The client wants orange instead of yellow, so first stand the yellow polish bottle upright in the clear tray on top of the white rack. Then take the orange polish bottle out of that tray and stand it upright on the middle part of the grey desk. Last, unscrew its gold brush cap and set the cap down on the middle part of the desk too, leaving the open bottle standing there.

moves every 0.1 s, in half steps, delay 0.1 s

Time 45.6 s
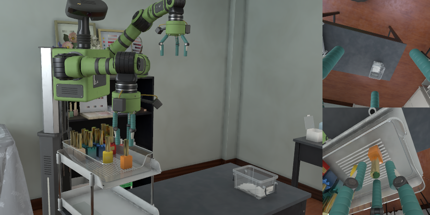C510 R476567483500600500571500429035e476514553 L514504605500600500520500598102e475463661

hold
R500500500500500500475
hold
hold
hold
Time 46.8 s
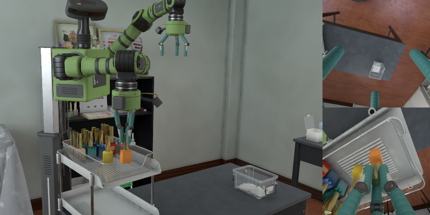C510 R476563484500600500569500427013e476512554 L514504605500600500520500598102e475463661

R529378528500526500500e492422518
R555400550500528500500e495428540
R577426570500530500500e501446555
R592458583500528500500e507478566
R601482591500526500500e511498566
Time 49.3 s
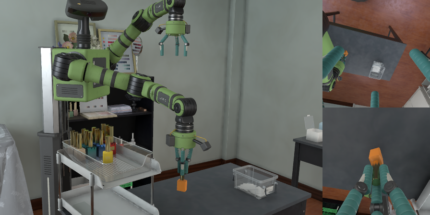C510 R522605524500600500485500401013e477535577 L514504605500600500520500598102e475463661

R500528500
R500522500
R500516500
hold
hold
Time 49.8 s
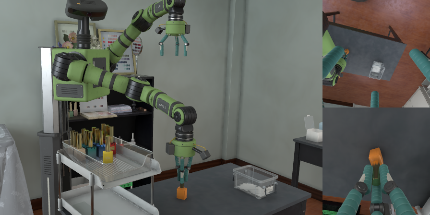C510 R522611524500600500483500401013e477538575 L514504605500600500520500598102e475463661

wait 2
R501512502
R501516502
R501522502
R501526502500496500500
R501528502500478500500e498506501
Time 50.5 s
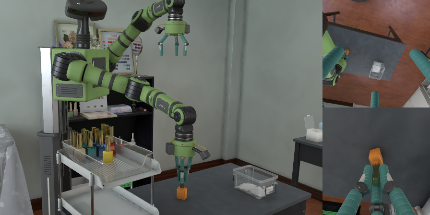C510 R522612524500600500483500401013e477539574 L513504605500600500520500598102e475463661

R501528502501452502500
R501526502501418502500
R501526502501390502500
R501526502503372501500
R501526502501366502500
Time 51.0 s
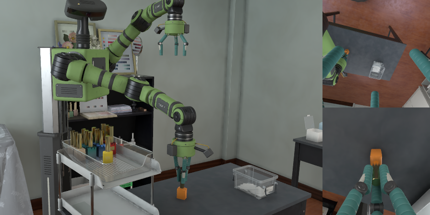C510 R522612524501600499521499402013e477539575 L513504605500600500520500598102e475463661

R501526502501364504500e497512497
R501524502501366502500
R501524502501364504500
R501522502503364501500
R501522502501364502500
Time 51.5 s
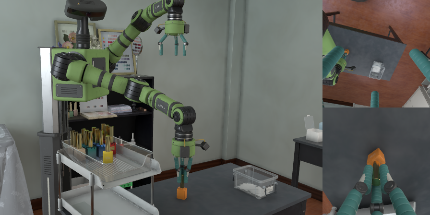C510 R522612524501600499592499461013e476540575 L513504605500600500520500598102e475463660

R501522502503364501500
R501520502501366502500e496510501
R501520502501364502500
R501518502501364502500
R501518502501364502500
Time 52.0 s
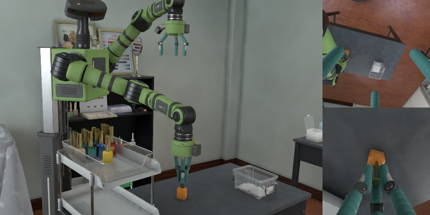C510 R522611524501600499585499553013e476541575 L513504605500600500520500598102e475463660

R501516502501364502500
R501516502501366502500e497512497
R501516502501366502500e497510497
R501514502501364502500e497510497
R501514502501364502500e496512499
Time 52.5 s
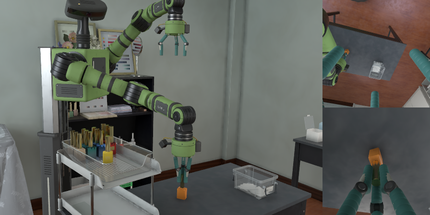C510 R522611524501600500505500600013e475543575 L513504605500600500520500598102e475463660

R501512502501364502500
R501512502501364502500
R501512502501364502500
R501510502501364502500
R501510502501366502500e496512499
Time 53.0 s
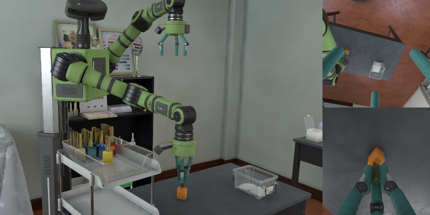C510 R522611524500600500420500560013e474545574 L513504605500600500520500598102e475463660

R501508502501366502500e496510499
R500506500501372502500e496510499
R500502500500406500500
R500498500502448499515
hold
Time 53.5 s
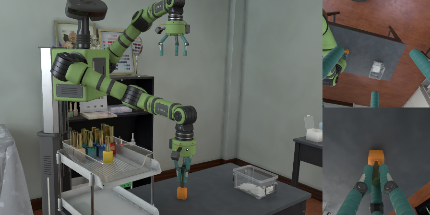C510 R522611524500600500403500474013e474547574 L514504605500600500520500598102e475463660

R501496502
hold
R498498501500508500500
R500500500500542500500
R500500500500584500500
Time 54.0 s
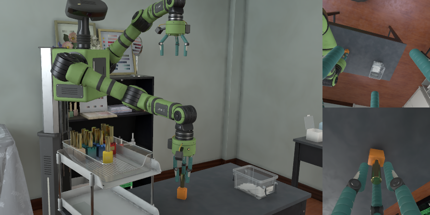C510 R522611524500600500406500467028e474547574 L514504605500600500520500598102e475463660

R500500500498616501500
R500500500498630501500e506486504
R500500500500632500500
R500500500499632498500
R500500500500632500500
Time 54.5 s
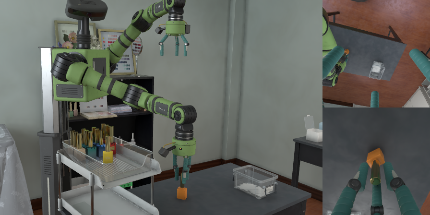C510 R522611524500600500409500541028e474545575 L514504605500600500520500598102e475463660

R500500500500634500500
R500500500500634500500e505486502
R500500500500634500500
R500500500500632500500
R500502500500632500500
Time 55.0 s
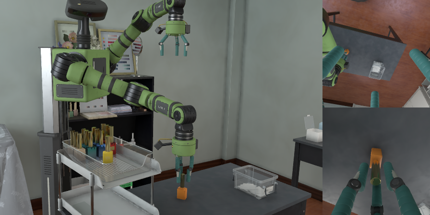C510 R522611524500600500481500598028e475543575 L514504605500600500520500598102e475463660

R500500500498632501500
R500500500498634501500e503488503
R501500502500634500500
R500500500499634498500
R500500500499634498500
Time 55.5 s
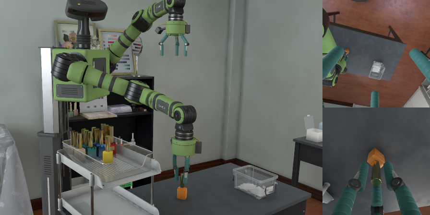C510 R522611524500600500570500572028e476541576 L514504605500600500520500598102e475463660

R500500500498632501500
R500500500500632500500e502490499
R500500500500632500500
R499500498499634498500
R499500498500634500500
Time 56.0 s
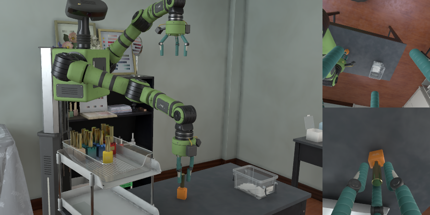C510 R522611524500600500599500484028e476539576 L514504605500600500520500598102e475463661

R500502500500634500500
R500500500500634500500e504490499
R500500500498632501500
R500500500498626501500
R501500502500590500500
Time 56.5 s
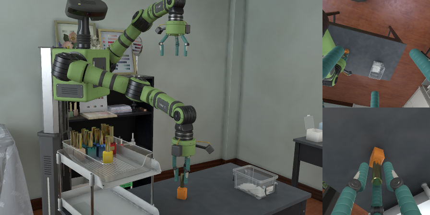C510 R522611524500600500543500410028e477538576 L514504605500600500520500598102e475463661

R501500502500550500500
R500500500
hold
hold
R500500500500498500480
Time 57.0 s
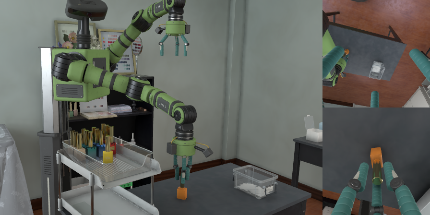C510 R522611524500600500504500400028e477538576 L514504605500600500520500598102e475463660

hold
hold
R500500500500500500500
R500502500
R500506500500500500494
R500510500500494500500
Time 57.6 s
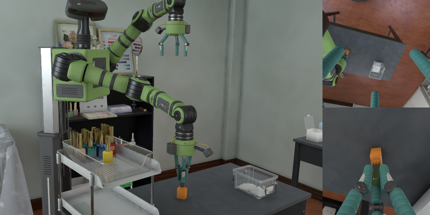C510 R522611524500600500505500400013e477538576 L514504605500600500520500598102e475463660

R500512500500458500500
R500512500500416500500
R500512500500382500500e499506503
R500510500500370500500e501504502
R499510503501366502500
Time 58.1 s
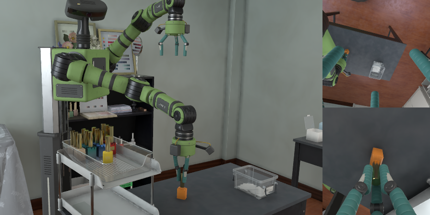C510 R522611524500600499548499413013e477539575 L513504605500600500520500598102e475463660

R501510502501366502500
R501510502501364502500
R501510502503364501500
R499510503503364501500
R499510503503364501500e496508501
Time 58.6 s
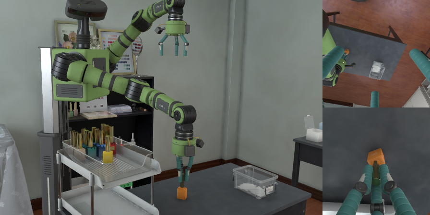C510 R522611524500600499599500490013e476540575 L514504605500600500520500598102e475463660

R499510503500366500500e501506502
R501510502501366502500
R501510502501366502500
R501510502503364501500
R501510502503364501500
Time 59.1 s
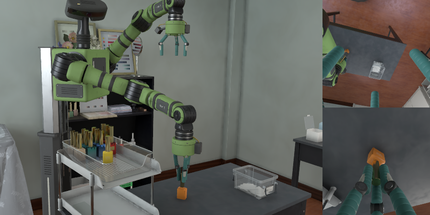C510 R522611524500600499565500576013e476541575 L514504605500600500520500598102e475463660

R501510502503364501500
R501510502501364502500e496510499
R501510502500364500500e498508501
R501510502500364500500
R501510502501366502500
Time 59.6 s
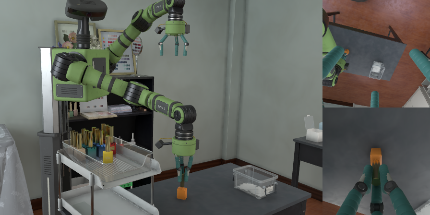C510 R522610524500600500474500597013e475543575 L513504605500600500520500598102e475463660

R501510502501366502500
R501510502501366502500
R501510502503364501500e495510498
R501510502501364502500
R501510502501364502500
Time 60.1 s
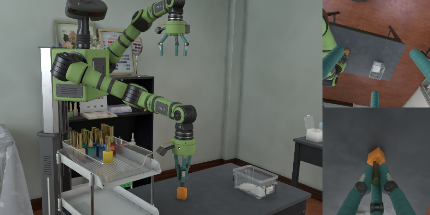C510 R522610524500600500406500534013e474545575 L513504605500600500520500598102e475463660

R501508502501372502500
R498500501503408501500
R498486501502450499500
R498464501
R501442502
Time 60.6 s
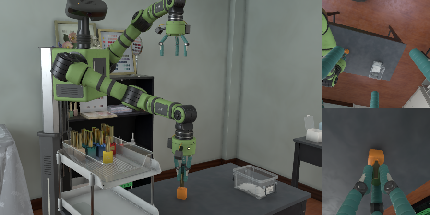C510 R522610524500600500406500467013e474547574 L514504605500600500520500598102e475463660

R501428502e513466512
R501428502
R500448500
hold
R500494500501500502500
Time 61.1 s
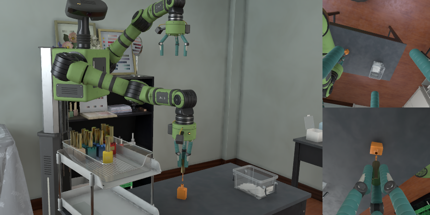C510 R522597524500600500406500466013e476541577 L514504605500600500520500598102e475463660

R500498500
hold
hold
Re497510497
Re492526490
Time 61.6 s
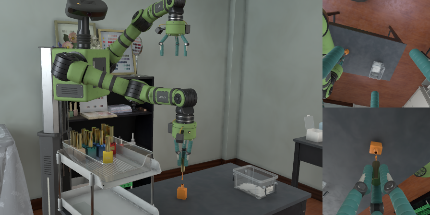C510 R522596524500600500406500466013e476541577 L514504605500600500520500598102e475463661

Re485542482
R501502497e480550473
Re478550468
Re476548464
R501500502e475544462
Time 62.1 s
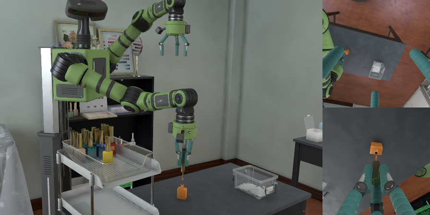C510 R522596524499600500406499466013e473548573 L514504605500600500520500598102e475463660

R501500502e475540460
Re473536456
Re473532455
Re473528450
R502500499499500498500e473524450
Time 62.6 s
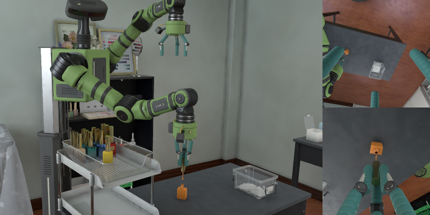C510 R522596524499600500406499466013e468557565 L514504605500600500520500598102e475463660

Re473520448
Re474514448
Re476508445
R500500500502498499500e476504445
Re477500442
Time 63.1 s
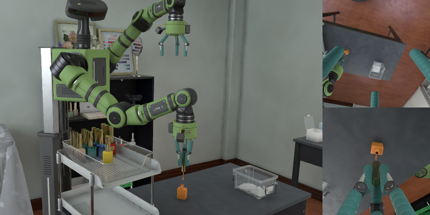C510 R522596524500600499406499466013e462561554 L514504605500600500520500598102e475463660

Re477496444
Re477490444
R501500502e478486446
Re480482446
Re481478447
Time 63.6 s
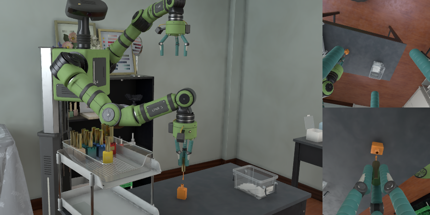C510 R522596524500600499406499465013e458559542 L514504605500600500520500598102e475463660

Re483472447
Re483468449
R500500500e487464452
R501500504496494499500e489472464
R503498508489482498500
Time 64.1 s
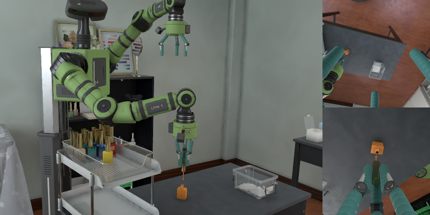C510 R522596524500600499406499465013e454554531 L514504605500600500520500598102e475463660

R505494513475466496500
R507492519464452494500
R511492524452442496500
R512494527446436498500e500500500
R514500531443436502500e508496505
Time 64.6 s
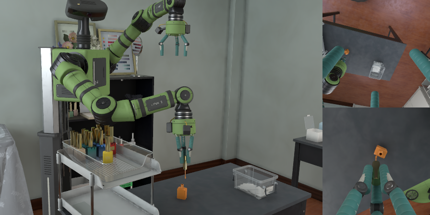C510 R523595527505597478420491441013e452553529 L514504605500600500520500598102e475464660

R514508533441436507500
R512518534441438513500
R514526533439440518500
R514534531435444522500
R512544532434448524500
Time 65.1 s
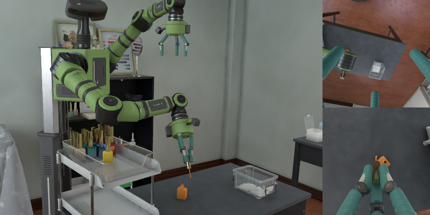C510 R526598534517581443455455423013e455553531 L514504605500600500520500598102e475463660

R512554532432452529500
R512562532433456533500
R512568532432460536500
R511570530434464535500
R510566526445472531500
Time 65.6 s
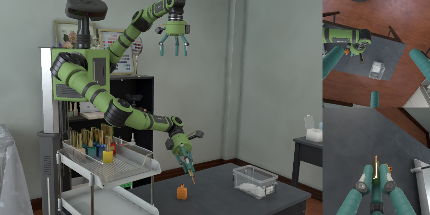C510 R528610540525551417493416446013e461557545 L514504605500600500520500598102e475463660

R505560519461480523500
R502552512477488513500
R500548506
R499536503
R501522502
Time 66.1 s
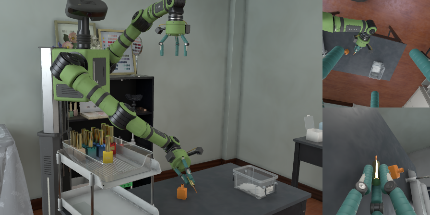C510 R529622543530533411510406468013e463564563 L514504605500600500520500598102e475463660

hold
hold
hold
R500500500500500500510
R500502500500500500507
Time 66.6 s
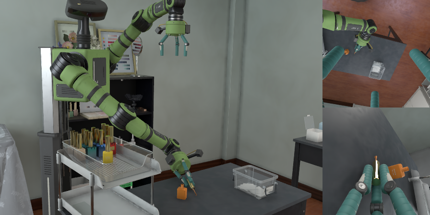C510 R529624544530534411510406468014e462565566 L514504605500600500520500598102e475463660

R500502500500500500515
R500504500
hold
hold
R500496500500500500504
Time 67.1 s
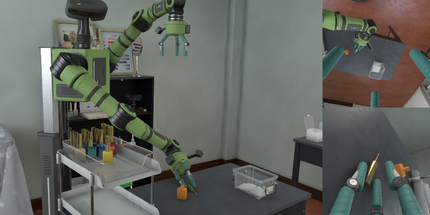C510 R529624544530534411510406468032e462565567 L514504605500600500520500598102e475463660

R498482505
R496464512500500500513
R493438522
R491416527500502500527
R489396528
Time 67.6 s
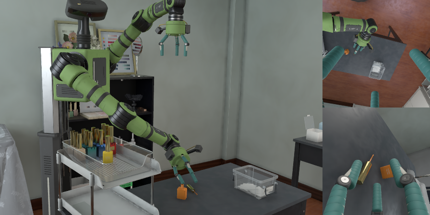C510 R529618546530534411510406468052e463563562 L514504605500600500520500598102e475463660

R490386525500502500533
R492392524500500500500e523444459
R495406521e544408475
R495422515500500500509e554388491
R495436508498502501500e546394498
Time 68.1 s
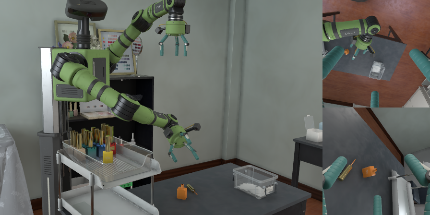C510 R527596552531534411510406467095e467553553 L514504605500600500520500598102e475463660

R493456505e529426502
R497476503e515462505
hold
R500498500
hold
